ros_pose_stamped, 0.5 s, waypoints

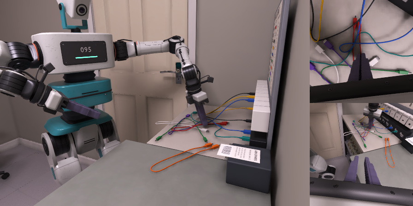R 362 -94 967, 13 83 -54, 99 -15 1, 19. L 499 389 828, 14 27 -95, 89 -45 0, 3. Base. Camera 1013 -391 1193, -71 64 -27, 68 73 -4
right_pose: {position: {x: 0.3620, y: -0.0941, z: 0.9675}, orientation: {x: -0.666, y: -0.572, z: -0.365, w: 0.310}}
right_gripper: {position: 0.0192}
left_pose: {position: {x: 0.4993, y: 0.3892, z: 0.8282}, orientation: {x: -0.842, y: -0.516, z: -0.134, w: 0.079}}
left_gripper: {position: 0.0025}
base: {forward: 0.0000, left: 0.0000, turn_left: 0.000}

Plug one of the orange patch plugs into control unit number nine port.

right_pose: {position: {x: 0.3622, y: -0.0941, z: 0.9674}, orientation: {x: -0.666, y: -0.572, z: -0.365, w: 0.310}}
left_pose: {position: {x: 0.4730, y: 0.3279, z: 0.8410}, orientation: {x: -0.824, y: -0.523, z: -0.182, w: 0.118}}
left_gripper: {position: 0.0000}
